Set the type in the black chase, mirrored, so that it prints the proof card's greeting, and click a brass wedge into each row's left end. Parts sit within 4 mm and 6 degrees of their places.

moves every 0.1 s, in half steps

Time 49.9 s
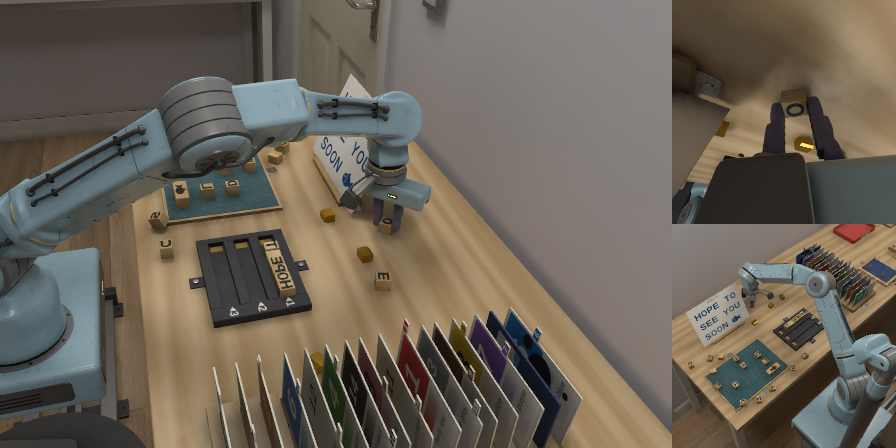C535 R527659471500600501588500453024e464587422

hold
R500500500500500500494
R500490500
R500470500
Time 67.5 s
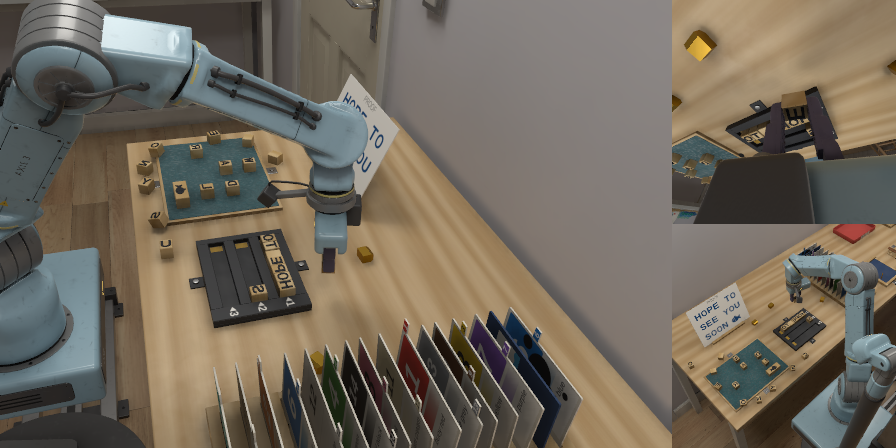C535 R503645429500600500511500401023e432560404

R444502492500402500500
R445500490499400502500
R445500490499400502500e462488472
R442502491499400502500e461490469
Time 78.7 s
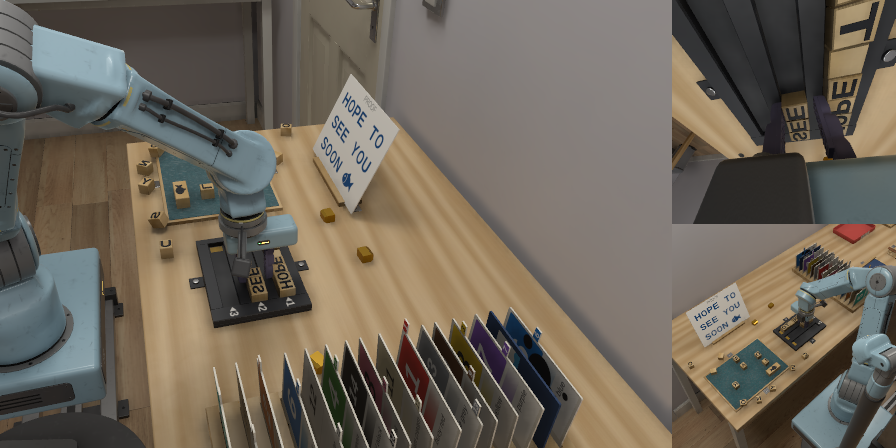C535 R473657430500600500595500532030e419557391

hold
R500498500
R498488499
R497476503
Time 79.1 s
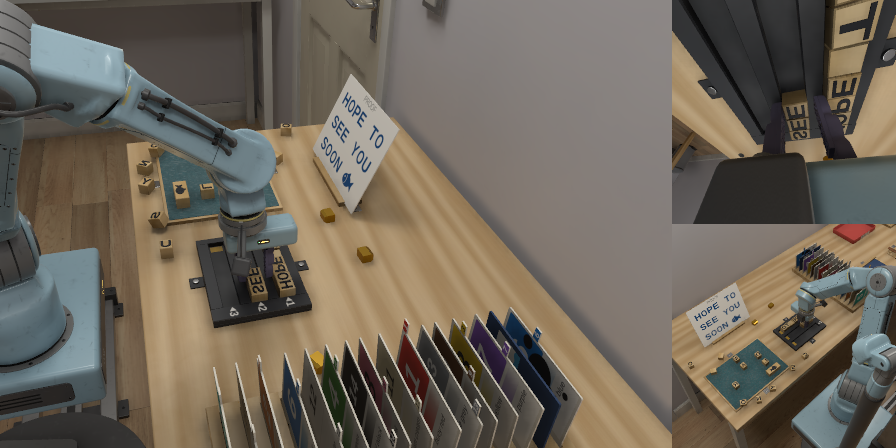C535 R473656429500600500595500532030e418557391

R495462520500494500500
R494456541500486500504
R492470571500478500500
R487488595500472500500e531504529
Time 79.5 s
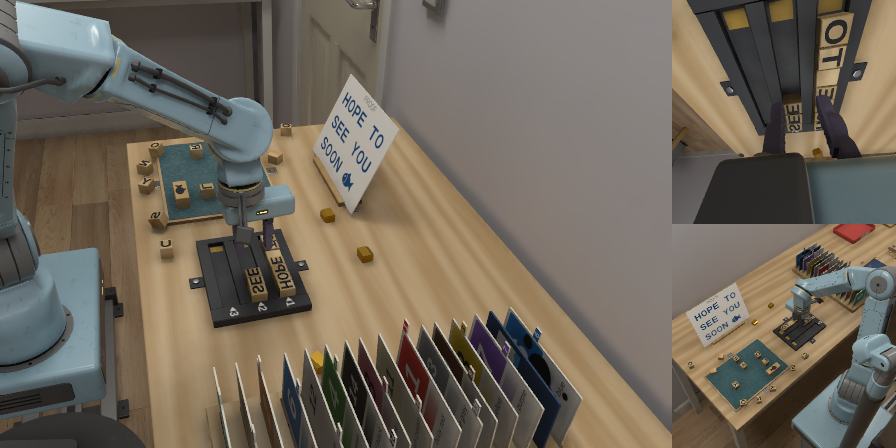C535 R471648438500600500591500541034e416554396

R486496612500468500500
R486498617502466501500
R486500623502462501500
R485500620500464500500
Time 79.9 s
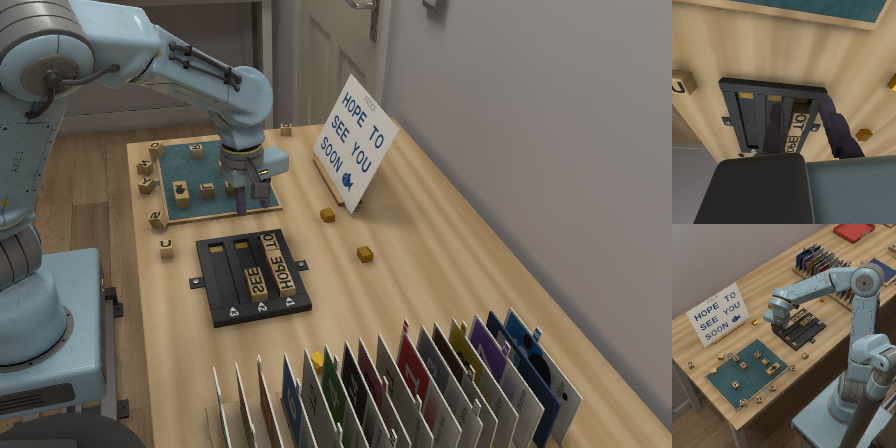C535 R468647464499600500577500563034e427557405

R484498622500464500500
R486498623500464500500e561528569
R486500621501464498500e557532572
R486500623503464499500
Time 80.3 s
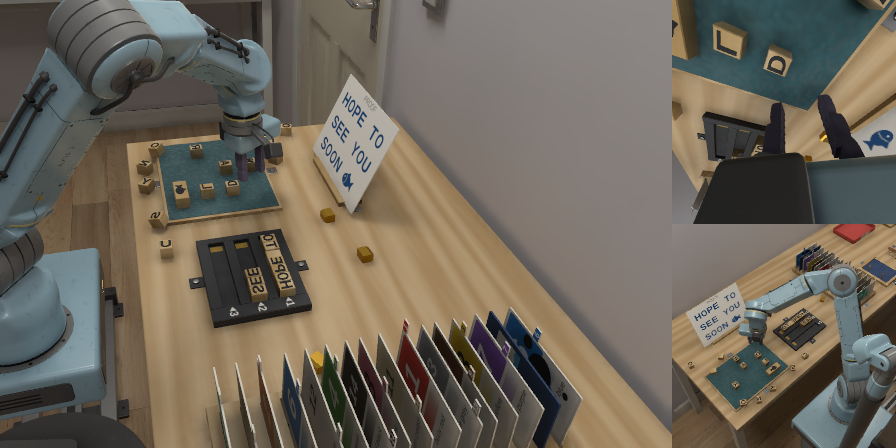C535 R466647488500600500560501580034e440562421

R485498620500464500500
R484498622500462500500
R484500618500464500500
R485500614502466501500
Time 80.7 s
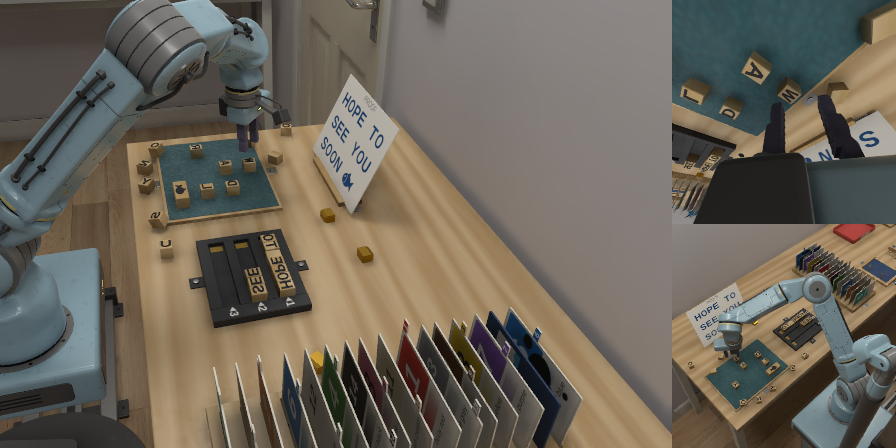C535 R462647518500600499532501595034e447570442

R488504602502470501500e519542583
R491508582501476498500e515538568
R494516552501484498500e510526546
R495520531500490500500
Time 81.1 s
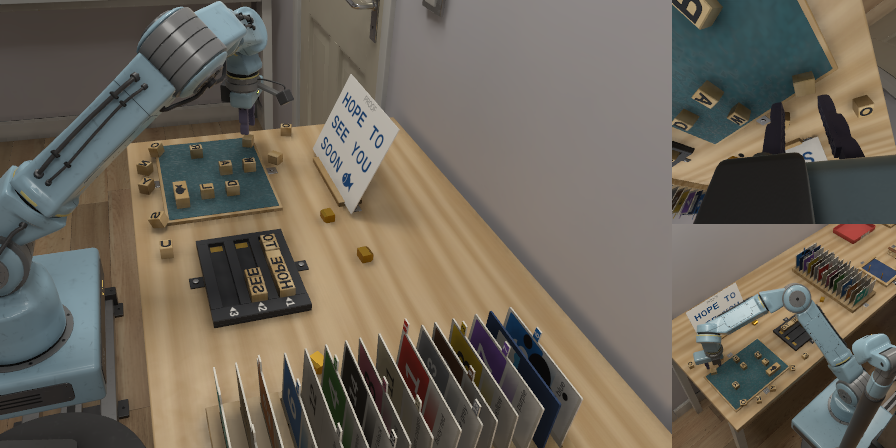C535 R460649536500600499514501599034e450578457

R500512513
R500504504
hold
hold
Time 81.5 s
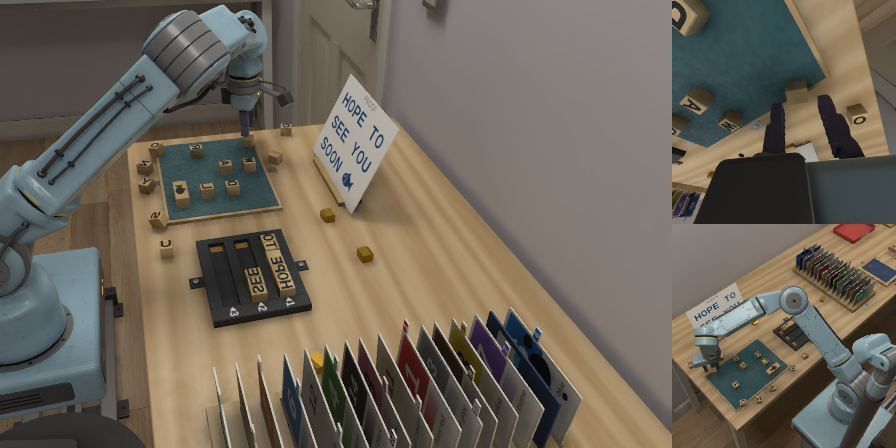C535 R460651538500600499512501599034e451579459

hold
R500512500503498499500
R502522501503496499500
R502524501
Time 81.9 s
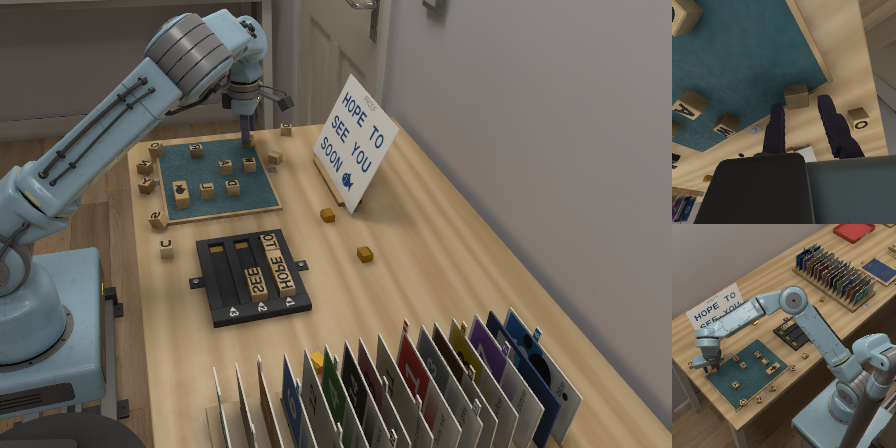C535 R460654538500600501510499599034e452580459

R500518500
R500512500
R500508500
hold
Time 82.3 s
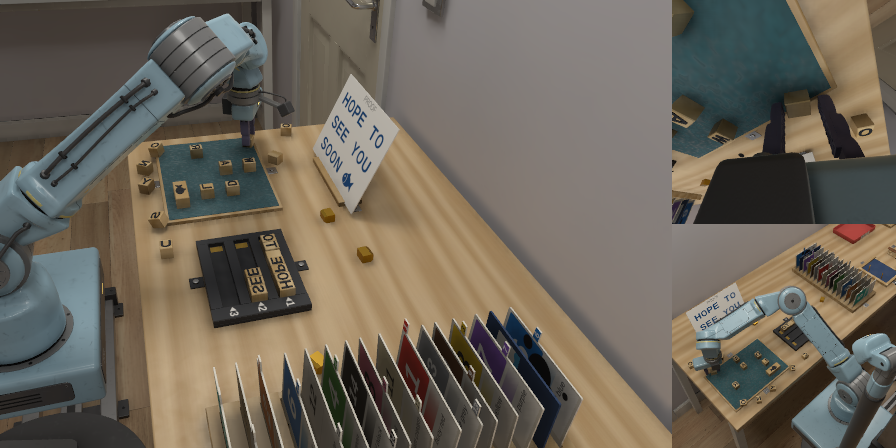C535 R460657538500600501510499599034e453581459

hold
hold
R500500500500500500485
hold
hold
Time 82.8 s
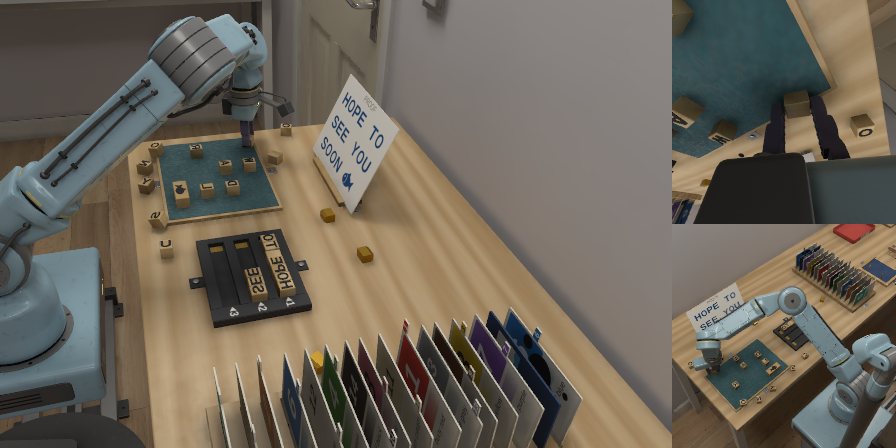C535 R460657538500600501510499599027e453581459

hold
hold
R500500500500500500494
R500488500
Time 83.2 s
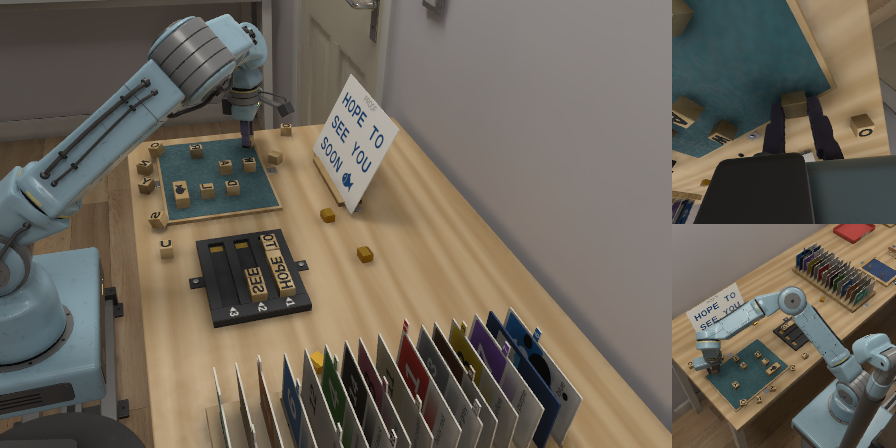C535 R460657538500600501510499599023e453581459

R501470498
R501454483500504500500
R504448458500512500500
R506458428500524500500
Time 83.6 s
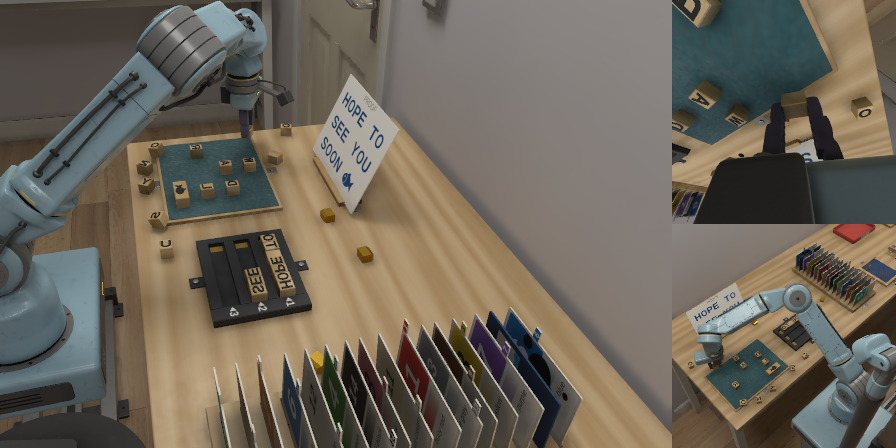C535 R460648533501600501515499599023e449575454

R512478402499532502500e485460412
R514492383499536502500e482462399
R515500371498540499500e470458396
R513502370498542499500e462458401
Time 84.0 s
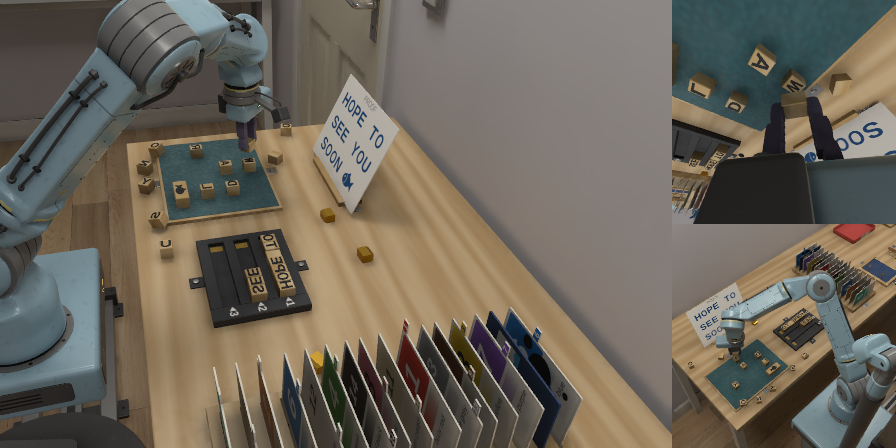C535 R463644509501600501541499591023e444566433

R514502372499542502500e454464409
R515502371499542502500e445466413
R516502369498542499500e441468418
R514500372498540499500
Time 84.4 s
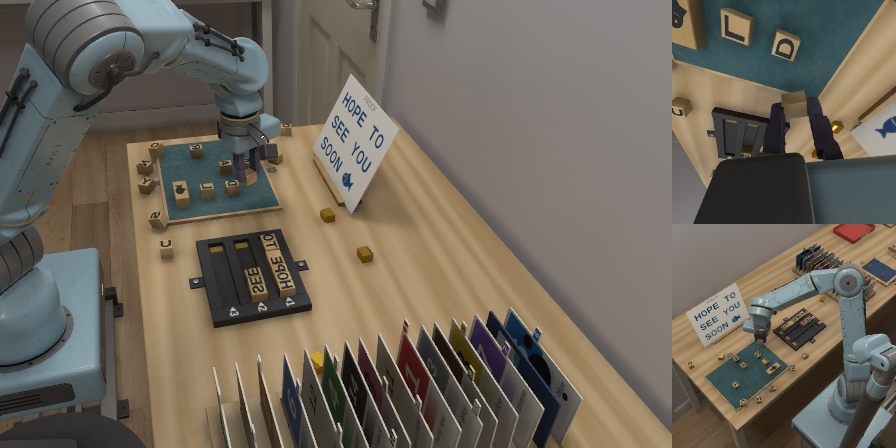C535 R466645484500600500565499576023e433558414

R515500371499540502500
R515500371499542502500
R517502371500542500500
R513506385500536500500
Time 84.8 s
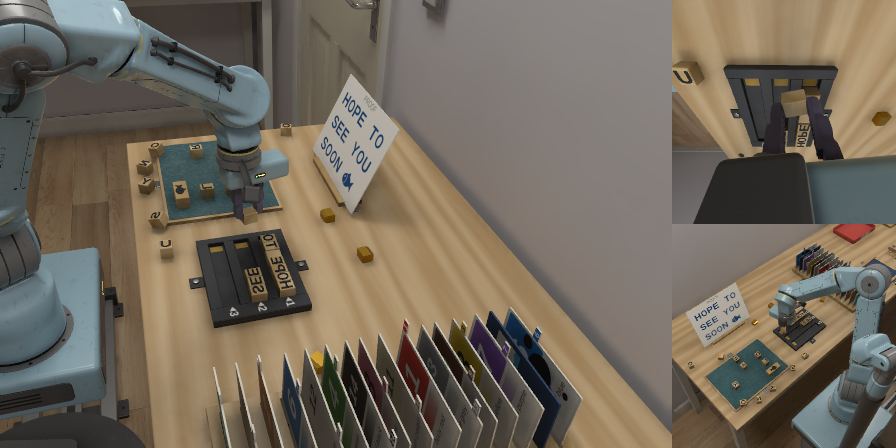C535 R469645451500600501587499548023e418553401

R511512404499530502500e470500464
R508520429497522501500e488504473
R506528459498514499500
R503524484
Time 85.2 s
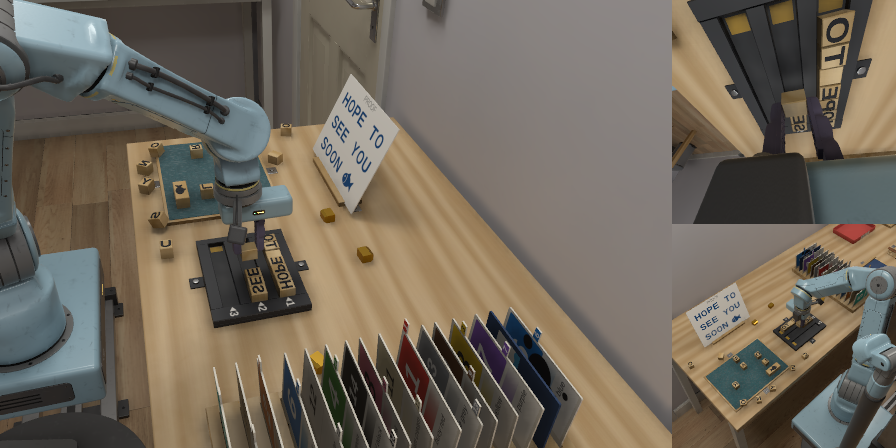C535 R471649435500600500595500532023e415554395

R501512494
hold
hold
hold
hold
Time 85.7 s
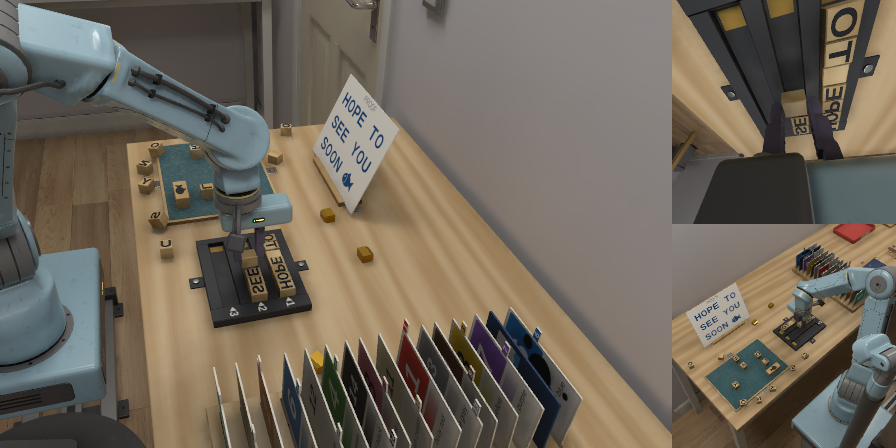C535 R471650435500600500595500532023e415554395

R504510502
R506518501500502500500
R504522500
R500520500
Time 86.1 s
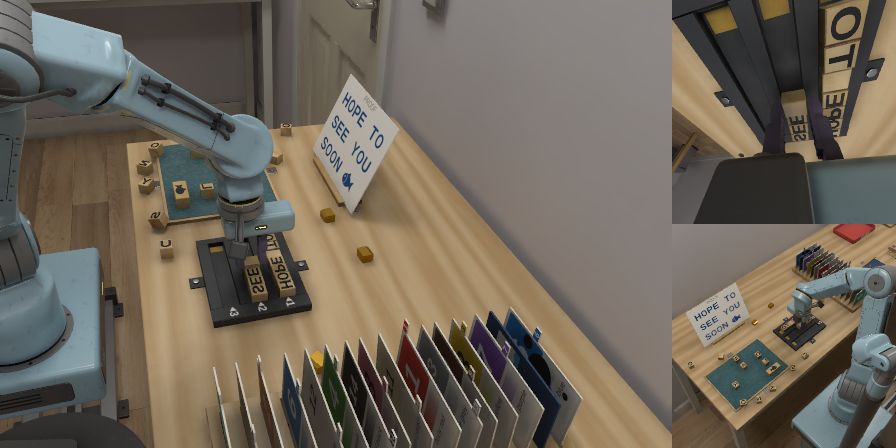C535 R471654435500600500595500531023e418555394

R501516498
R502512496
hold
hold
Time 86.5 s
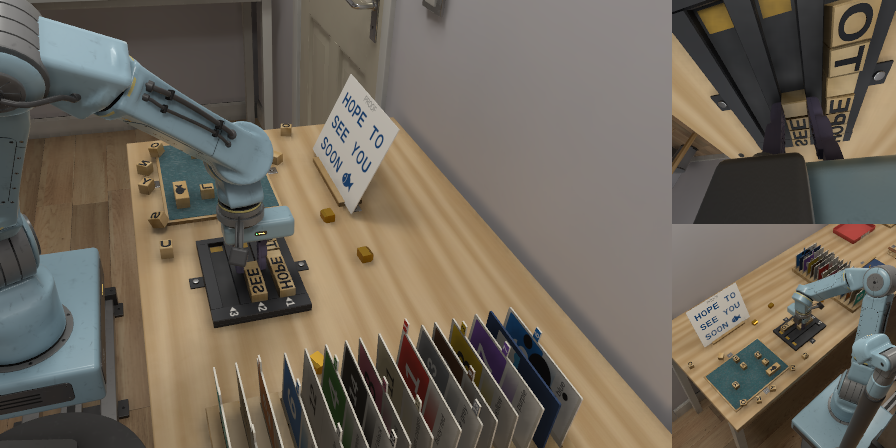C535 R471656434500600500595500531023e419556394

hold
R502500501500500500510
R502500501500500500507
hold
hold
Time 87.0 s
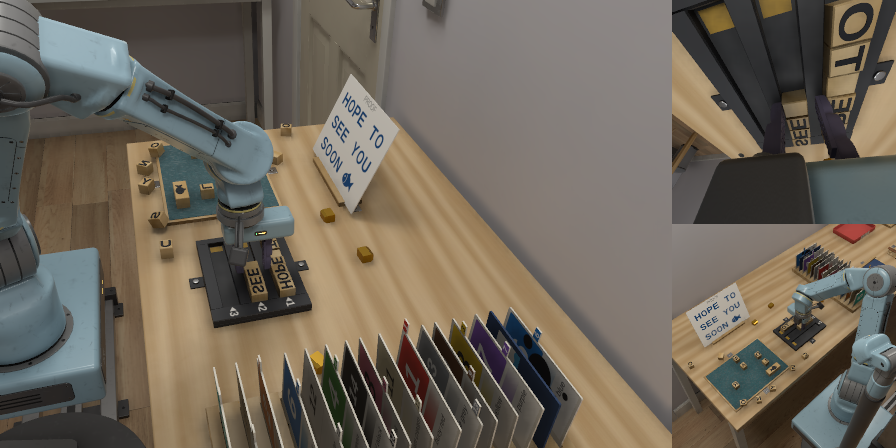C535 R471656434500600500595501531032e419556394

R502496501
R500486500
R490472507500496500500
R477460520500488500500
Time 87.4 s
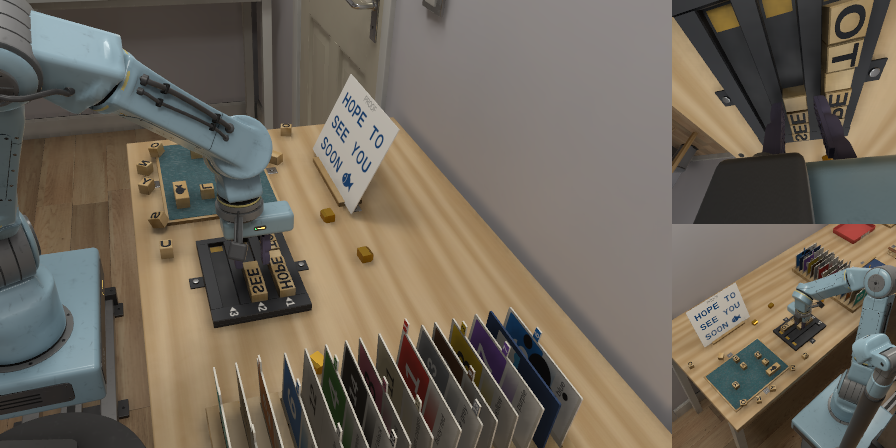C535 R471653435500600500595500532030e417555395

R459464541500480500500
R439480560500470500500
R428492577500462500500e479486528
R420500584499458502500e490490526
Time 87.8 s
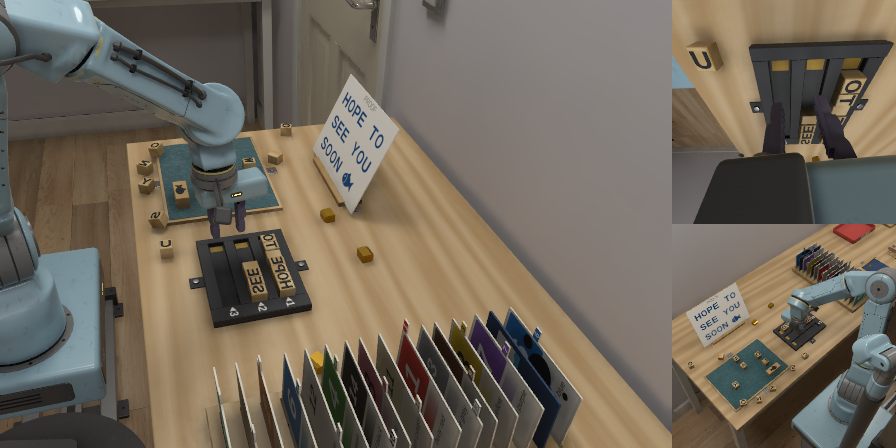C535 R461647445500600500588500548030e410550401

R417502585499456502500e496490529
R415500589500456500500
R416500587502456501500
R417502585502458501500
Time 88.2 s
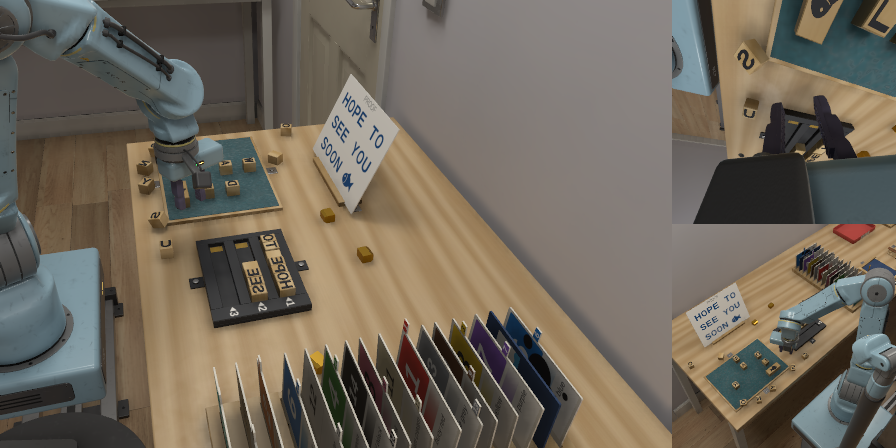C535 R440647467500600499563500577030e409548408

R420502584500458500500
R422502583499458502500
R428504575501462503500e505496562
R441512561502470501500e503498556
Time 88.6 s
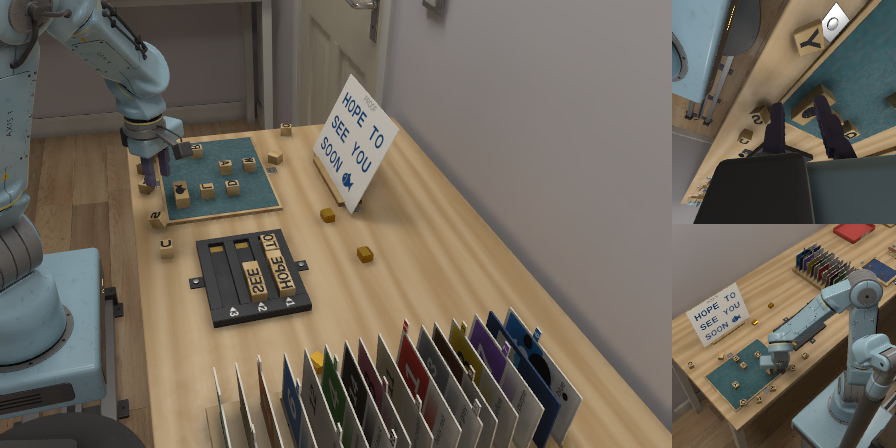C535 R425648482500600499540501592030e411547421

R455518550502478501500e510502551
R475524530502486501500e510504540
R488522512e508502526
R497512503
